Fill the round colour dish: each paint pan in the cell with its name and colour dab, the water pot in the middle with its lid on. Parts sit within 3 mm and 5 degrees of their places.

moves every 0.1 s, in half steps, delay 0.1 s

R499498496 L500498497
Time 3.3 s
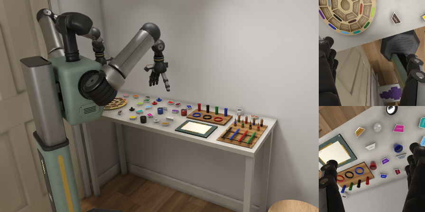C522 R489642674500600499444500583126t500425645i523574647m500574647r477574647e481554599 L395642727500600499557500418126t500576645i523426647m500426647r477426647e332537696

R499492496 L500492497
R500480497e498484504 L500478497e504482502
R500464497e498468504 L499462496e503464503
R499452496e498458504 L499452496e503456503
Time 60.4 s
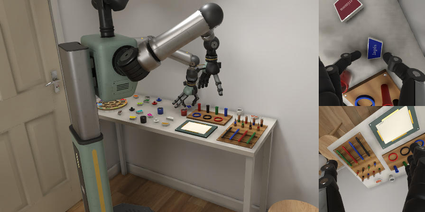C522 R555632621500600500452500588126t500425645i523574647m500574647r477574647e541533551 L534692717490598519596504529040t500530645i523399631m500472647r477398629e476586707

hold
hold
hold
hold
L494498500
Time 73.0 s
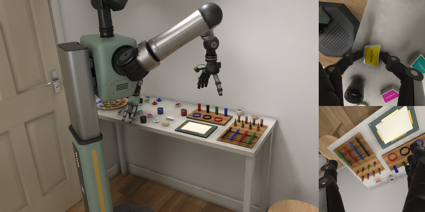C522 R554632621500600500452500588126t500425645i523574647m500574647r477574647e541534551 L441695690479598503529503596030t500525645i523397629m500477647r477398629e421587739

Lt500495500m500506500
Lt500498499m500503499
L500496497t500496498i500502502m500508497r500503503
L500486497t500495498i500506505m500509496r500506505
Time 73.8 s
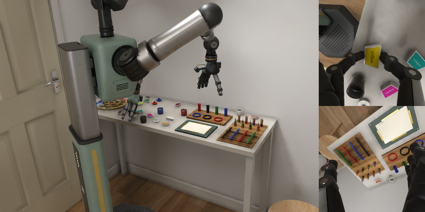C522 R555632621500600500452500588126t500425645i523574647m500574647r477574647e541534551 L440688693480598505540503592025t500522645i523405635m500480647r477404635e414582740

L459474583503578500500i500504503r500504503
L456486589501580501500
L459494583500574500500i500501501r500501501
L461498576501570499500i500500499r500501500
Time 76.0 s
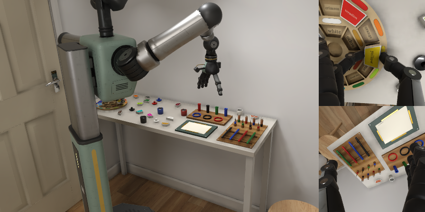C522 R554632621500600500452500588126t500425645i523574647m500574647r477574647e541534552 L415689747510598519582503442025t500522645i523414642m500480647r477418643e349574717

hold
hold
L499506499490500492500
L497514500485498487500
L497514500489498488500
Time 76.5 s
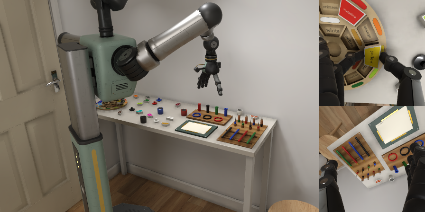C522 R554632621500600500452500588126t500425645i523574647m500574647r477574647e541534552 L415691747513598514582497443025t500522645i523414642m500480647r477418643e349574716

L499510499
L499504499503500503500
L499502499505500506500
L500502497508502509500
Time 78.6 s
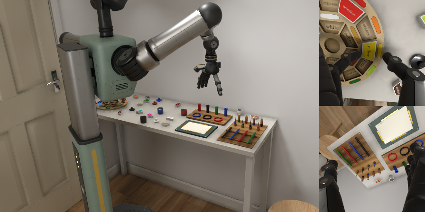C522 R554632621500600500452500588126t500425645i523574647m500574647r477574647e541534552 L418686744506598517586503449040t500530645i523405635m500472646r477405635e352574719

L577482424493456504500i500493494r500493495
L587492415491454502500i500493494r500495496
L588498412491452502500
L588500409491450502500i500497497
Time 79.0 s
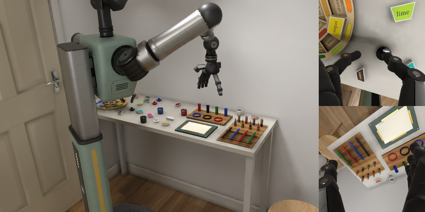C522 R555633621500600500452500588126t500425645i523574647m500574647r477574647e541534552 L436684727499599512598503480040t500530645i523398630m500472646r477399630e372579732

L586500411490452501500r500499499e635520544
L586502411489452499500e636516530
L586504413492452500500
L583516413490450498500
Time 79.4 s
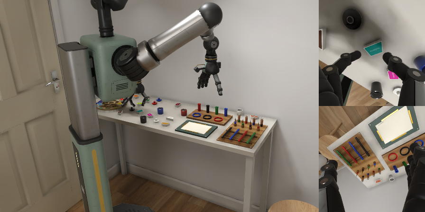C522 R554632621500600500452500588126t500425645i523574647m500574647r477574647e541534552 L455685708496600505599504516040t500530645i523398629m500472646r477399631e401584740

L576524423492454497500r500498498
L554522443493464498500
L533514462496476498500
L514506482499488499500
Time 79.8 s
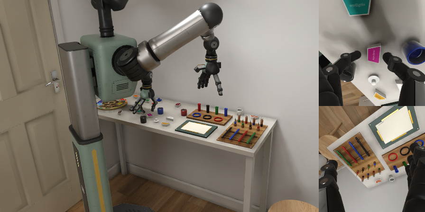C522 R555633621500600500452500588126t500425645i523574647m500574647r477574647e541533551 L467690696496600499591504542040t500530645i523398629m500472646r477399631e418589739

hold
hold
hold
hold
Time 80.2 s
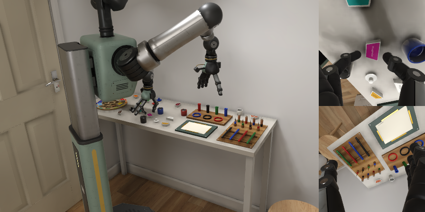C522 R554632621500600500452500588126t500425645i523574647m500574647r477574647e541533551 L468690695497600499590504543040t500530645i523398629m500472646r477399631e419590739

hold
hold
L500498500
hold
L499498499
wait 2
L499514499t500497500m500503500r500498498
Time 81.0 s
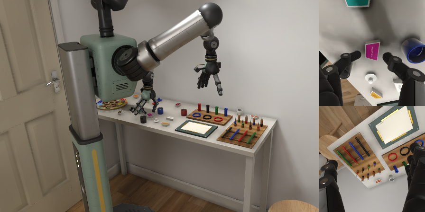C522 R554632621500600500452500588126t500425645i523574647m500574647r477574647e541534551 L468690695497600499590503543040t500530645i523398629m500472646r477399631e419590739

L499530496499500499500t500496500m500504500
L499526496t500496500m500504500
L500514497t500496500m500504500
L499504499t500496500m500504500
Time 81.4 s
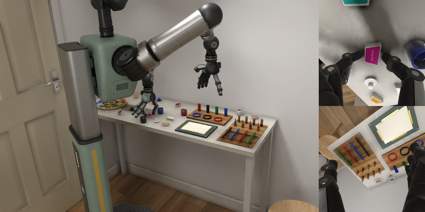C522 R554632621500600500452500588126t500425645i523574647m500574647r477574647e541533551 L468695695497600498590503543033t500526645i523398629m500476646r477400631e419592738

Lt500496500m500504500
Lt500496500m500504500
L500496497t500499500m500504500
L499486499t500498500i500501501m500504499r500498498
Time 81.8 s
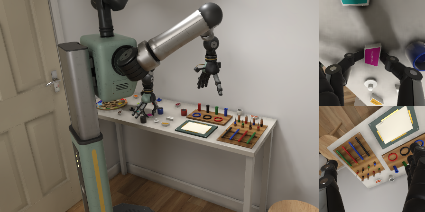C522 R554632621500600500452500588126t500425645i523574647m500574647r477574647e541533551 L468695695497600498590503543027t500523645i523398629m500479647r477400631e419592738

L496470501500498500500t500496498i500505505m500508497r500501501
L485456513500490500500i500506505r500504503
L470448530500480500500t500494499i500506505m500508498r500506504
L445456556500468500500t500494499i500506505r500506504
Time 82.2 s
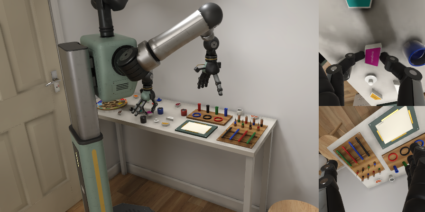C522 R555633621500600500452500588126t500425645i523574647m500574647r477574647e541533551 L466688697497600498588503548025t500523644i523402633m500481646r477403634e412588740

L426470576501458501500i500506505r500507505
L414486587501454501500i500507505r500507504
L415496588500454500500i500503502r500507504
L415498588500454500500r500506504
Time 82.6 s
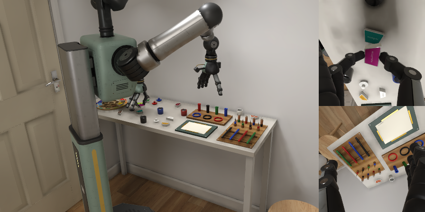C522 R554632621500600500452500588126t500425645i523574647m500574647r477574647e541534551 L450683714498600498569503572025t500522645i523409639m500480647r477411639e385582737

L415498588500454500500i500502501r500505503
L414498589501454501500
L412498588501454501500
Re501504504 L415496585500454500500i500503502e439492466
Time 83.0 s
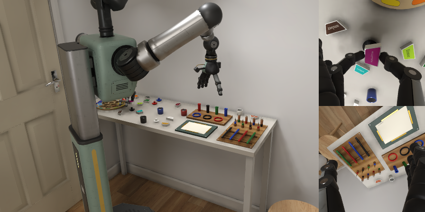C522 R554632621500600500452500588126t500425645i523574647m500574647r477574647e541534551 L432683733498600497540504592025t500522645i523411640m500480647r477417643e366577729

L414496587500454500500
L417498587501456499500
L415498585501454501500
L417500584501454501500
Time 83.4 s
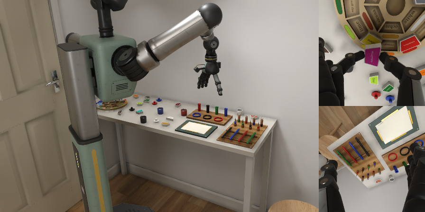C522 R554632621500600500452500588126t500425645i523574647m500574647r477574647e541534551 L413684753500600496506504600025t500522645i523413641m500480647r477417643e356575723

L417504587500454500500e493504498
L418514583500454500500
L426524576503456500500
L444522554501466501500
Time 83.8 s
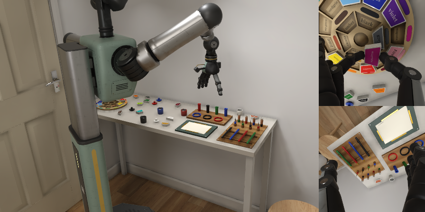C522 R554632621500600500452500588126t500425645i523574647m500574647r477574647e541534551 L395686771501600495471505595025t500522645i523414641m500480647r477417643e357576723

L467514532501478501500
L485506513
hold
L500496497501500499500
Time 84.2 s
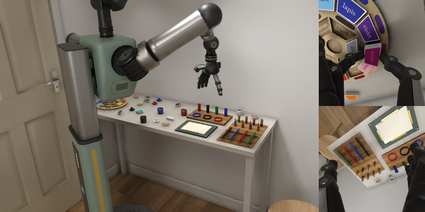C522 R554632621500600500452500588126t500425645i523574647m500574647r477574647e541534551 L389689778501600496458504591025t500522645i523414641m500480647r477417643e359577725

hold
hold
hold
hold
hold
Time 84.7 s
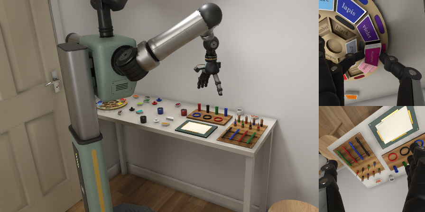C522 R554632621500600500452500588126t500425645i523574647m500574647r477574647e541534551 L389689778501600496458504590025t500522645i523414641m500480647r477417643e358577725

L500496494
hold
L500498497
hold
hold
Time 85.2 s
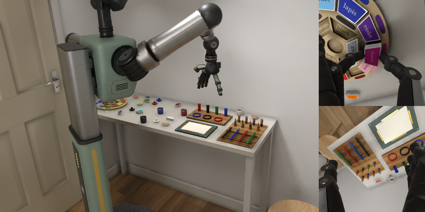C522 R554632621500600500452500588126t500425645i523574647m500574647r477574647e541534551 L389689778501600496458504590025t500522645i523414641m500480647r477417643e358577724

L499506499510500505500
L499514499521500508500
L500512497
L500508497
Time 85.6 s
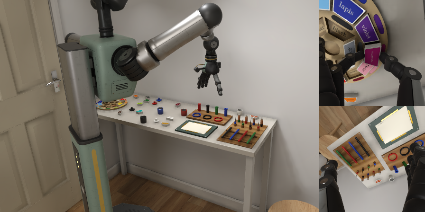C522 R554632621500600500452500588126t500425645i523574647m500574647r477574647e541534551 L389692778498600505458495590025t500522645i523414641m500480647r477417643e356576723

L500504497499500499500
L502502496494500497500
L500502497487500495500
L497502500486500494500
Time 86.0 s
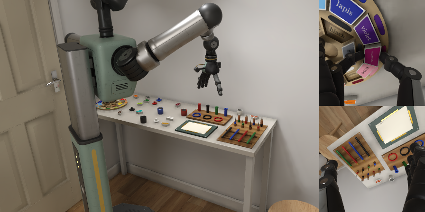C522 R554632621500600500452500588126t500425645i523574647m500574647r477574647e541534551 L389693778499600502458498591025t500522645i523414641m500480647r477417643e358577725

L499500501490500495500
L499498499
hold
hold
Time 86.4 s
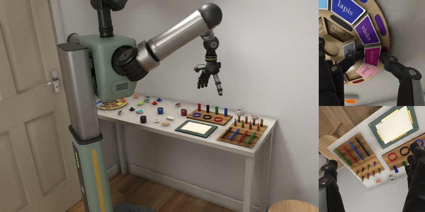C522 R554632621500600500452500588126t500425645i523574647m500574647r477574647e541534551 L389693778502600496458504590025t500522645i523414641m500480647r477417643e360577726

Lt500498500m500504499
L499502499t500501500m500501500
Lm500499500
hold
L499500499t500502500m500500499
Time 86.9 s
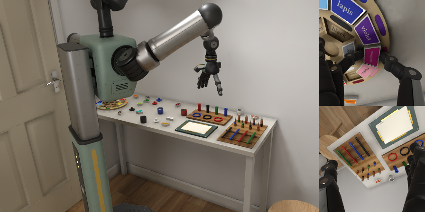C522 R554632621500600500452500588126t500425645i523574647m500574647r477574647e541534551 L389693778502600497458504590027t500522644i523414641m500478647r477417643e360577726

L497496500t500503500m500499499
L497484500t500507501i500499499m500495500r500499499
L501472501500504500500t500508501i500492494m500494500r500490494
L521464502499522501500t500505500i500489492m500495500r500485491
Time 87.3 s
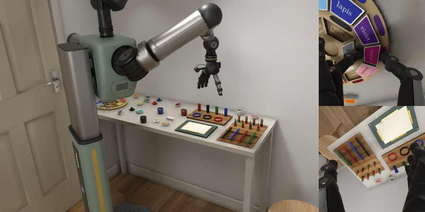C522 R554632621500600500452500588126t500425645i523574647m500574647r477574647e541534551 L389692779502600496458504591033t500526645i523414641m500475647r477417642e360577725

L548464502498542504500i500487491m500498500r500485490
L586474508498568510500i500491493r500490492
L620486513497590514500i500494495r500495495
L635496515499598517500
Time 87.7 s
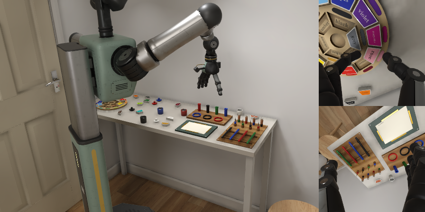C522 R554632621500600500452500588126t500425645i523574647m500574647r477574647e541534551 L402685781495600495496505600040t500529645i523400632m500472647r477403634e371579732

L640502513502602517500i500498498r500496497e624520544
L628510510505598514500e616512532
L620516510508596512500i500499499
L585518507508576509500r500496496
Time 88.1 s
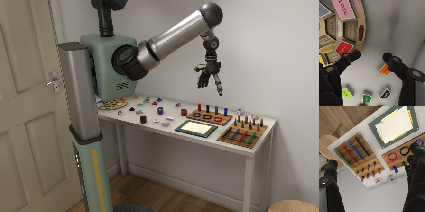C522 R555633621500600500452500588126t500425645i523574647m500574647r477574647e541534551 L431687785483598505565507576040t500529645i523398630m500472647r477401633e395582739

L552512504507550505500
L523504501504524502500r500496497
hold
hold
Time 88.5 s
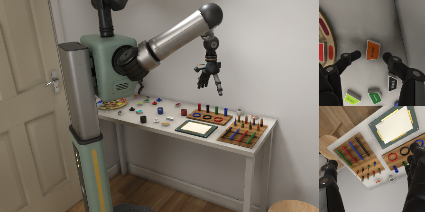C522 R554632621500600500452500588126t500425645i523574647m500574647r477574647e541534551 L441689786483597514585508551040t500529645i523398629m500472647r477400631e400583740

Lr500499499
L500502497500500500500t500499500m500502500
L502516496t500496500m500505500
L502530493m500505500
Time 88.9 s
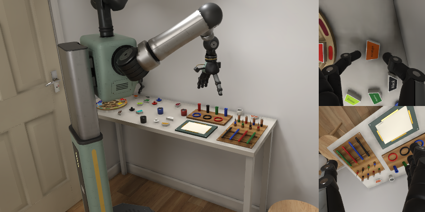C522 R554632621500600500452500588126t500425645i523574647m500574647r477574647e541534551 L441690786483597514585508551039t500529645i523398629m500473647r477398629e401584740

L500526494t500496500m500505500
L500514497t500496500m500505500
Lt500496500m500505500
L499498499499502499500t500496501m500505500
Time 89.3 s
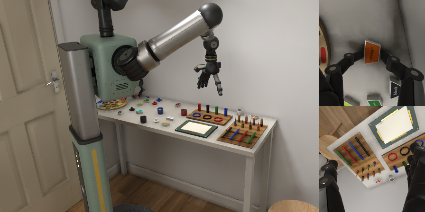C522 R554632621500600500452500588126t500425645i523574647m500574647r477574647e541534551 L442695786483597514585508551028t500525644i523398629m500479647r477398629e402586740

Lt500501500m500501499
L499496496t500498499i500502502m500506498r500502502
L499484496t500496498i500505504m500509497r500506505
L496470496500496500500i500506505m500508498
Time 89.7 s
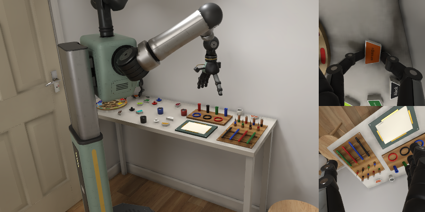C522 R554632621500600500452500588126t500425645i523574647m500574647r477574647e541534551 L442695785483598513586508551026t500524645i523398630m500481646r477398630e401585740

L482462484500476500500t500494499i500506505r500506505
L462462467500450500500i500506505r500506505
L436472445500422500500i500507505r500506505
L417482430500400500500i500507505
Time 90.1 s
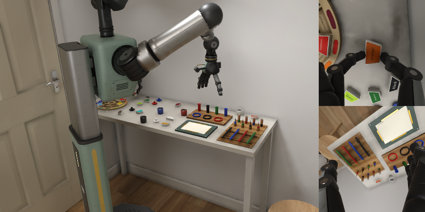C522 R554632621500600500452500588126t500425645i523574647m500574647r477574647e541534551 L436688781481598509570507571025t500524645i523405636m500481646r477405636e393583739

L413490425499388501500i500507504r500502501
L422494433499386501500i500506504
L440498443499386501500
L458498454497384500500i500505502r500503502
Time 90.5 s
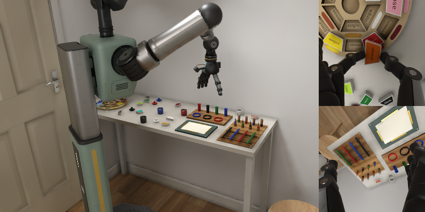C522 R554632621500600500452500588126t500425645i523574647m500574647r477574647e541534551 L419687766480598492495507600025t500523645i523413641m500481647r477409638e379581735

L479500468497386500500i500502501r500505503
L494502478497386500500
L506506489497388500500i500501501
L513508496500394500500r500503501
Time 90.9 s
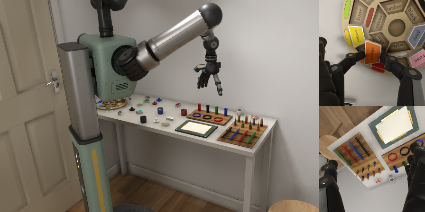C522 R554632621500600500452500588126t500425645i523574647m500574647r477574647e541534551 L416687759493597478421508561025t500523645i523416642m500481647r477413641e372579732

L514508498500416500500
L510506496500442500500i500501500r500503502
L503502497500470500500
hold
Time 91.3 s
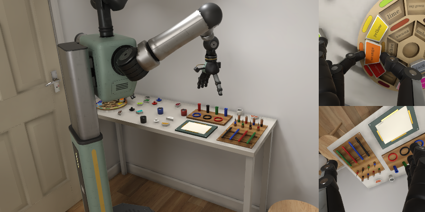C522 R554632621500600500452500588126t500425645i523574647m500574647r477574647e541534551 L419690759505597478401507511025t500523645i523418643m500481647r477416642e369578731

hold
hold
Lr500499499
hold
hold
Lr500501500
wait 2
L500504500496500493500
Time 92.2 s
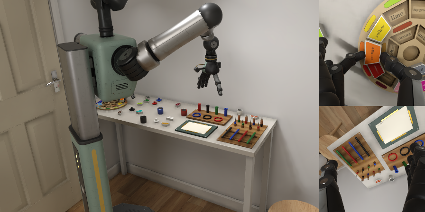C522 R554632621500600500452500588126t500425645i523574647m500574647r477574647e541534551 L418690759505597478401507509025t500523645i523418643m500481647r477418643e369578731

L501510501494500484500
L499512501495500488500
L499510499
L500504497500500503500
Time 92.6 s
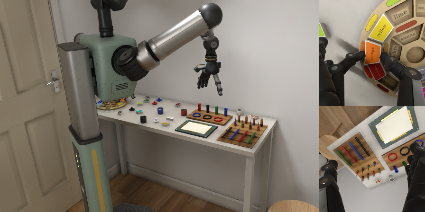C522 R554632621500600500452500588126t500425645i523574647m500574647r477574647e541534551 L419692760512596475402515509025t500523645i523418643m500481647r477418643e370579731

L497500497501500507500
L500502497501500513500
L503504497501500516500
L503502497501500510500
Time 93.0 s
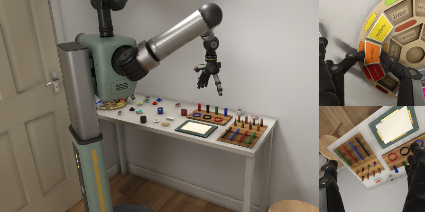C522 R554632621500600500452500588126t500425645i523574647m500574647r477574647e541534551 L419693759505597475401508509025t500523645i523418643m500481647r477418643e373580733

hold
hold
hold
hold
hold
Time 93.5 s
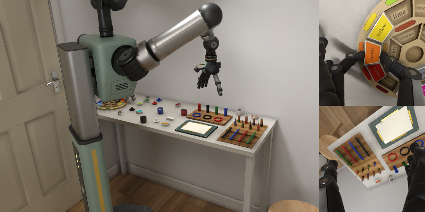C522 R554632621500600500452500588126t500425645i523574647m500574647r477574647e541534551 L419693760502597475401505509025t500523645i523418643m500481647r477418643e374580733

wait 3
Lt500496499m500507498
L500502497t500498499m500503499
Lt500501500m500499500
hold
Lt500501500m500499500
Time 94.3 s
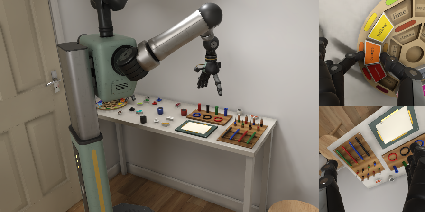C522 R554632621500600500452500588126t500425645i523574647m500574647r477574647e541534551 L419693760502597475401505509027t500523644i523418643m500479647r477418643e374581733

L497500497t500502500m500499500
L497486497t500504501m500498500
L501472499503502500500t500507501i500495497m500494500r500495497
L520466504507512499500i500488493r500489493
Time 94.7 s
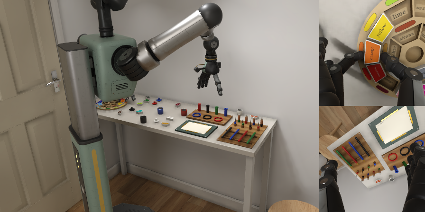C522 R554632621500600500452500588126t500425645i523574647m500574647r477574647e541534551 L419691760502597475401505509030t500525645i523418643m500478647r477418643e373580733

L543468512514524498500t500502500i500485490r500487492
L579474528526536496500i500486490m500499500r500489493
L607484540534546490500i500491493r500492494
L621494547538552485500i500494496r500493495
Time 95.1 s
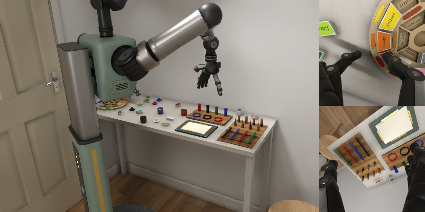C522 R554632621500600500452500588126t500425645i523574647m500574647r477574647e541534551 L432686765502599489405505531038t500529645i523403633m500473647r477405635e378581735

L620502545538552482500i500496497r500494495
L614512545535552479500
L604518543531550477500
L575518532522540483500
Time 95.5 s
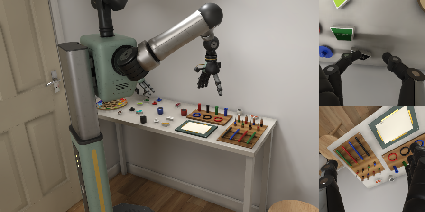C522 R554632621500600500452500588126t500425645i523574647m500574647r477574647e541534551 L458687776516598512425504566038t500529645i523398629m500473647r477399630e387585737

L547512519515528487500e521506505
L521506508
L504498502503504497500
hold
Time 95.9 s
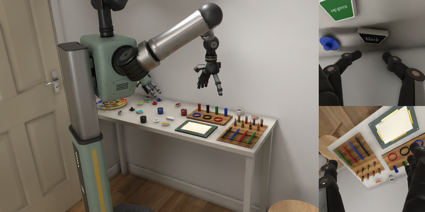C522 R554632621500600500452500588126t500425645i523574647m500574647r477574647e541534551 L468690780526595517438503578038t500529645i523398629m500473647r477398629e389585738

hold
hold
hold
L500514494
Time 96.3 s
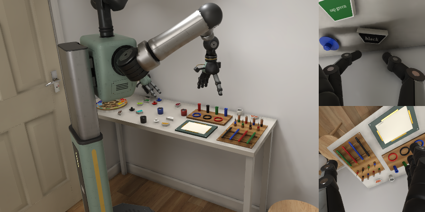C522 R554632621500600500452500588126t500425645i523574647m500574647r477574647e541534551 L467690780526595517438503579038t500529645i523398629m500473647r477398629e389585738

L500528492499500499500
L500528494
L499518496
L491508490
